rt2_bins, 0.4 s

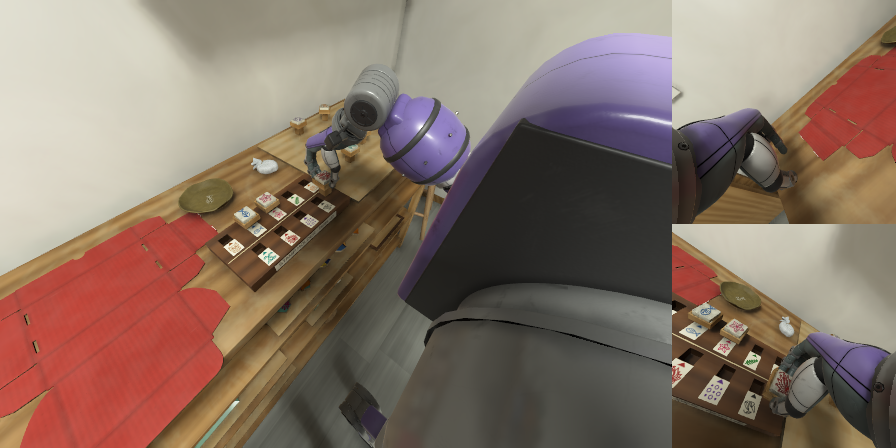R 445 -368 894, -2 0 -100, 99 -10 -2, 37, tips 15 21 124, 23 72 125, 6 73 125, -10 43 56. L 550 369 953, 0 0 -100, -99 17 0, 17, tips 15 -24 124, 16 -69 126, 7 -43 74, -10 -40 66. Base. Head -51 50. Camera 156 -59 1228, 41 -50 -77, -77 -63 0

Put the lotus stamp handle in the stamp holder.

0 133 206 129 128 130 142 196 128 128 128 128 128 128 128 128 128 128 128 128 128 128 128 128 128 128 211 128 128 128 128 128 128 128 128 128 128 128 128 128 128 128 128 128
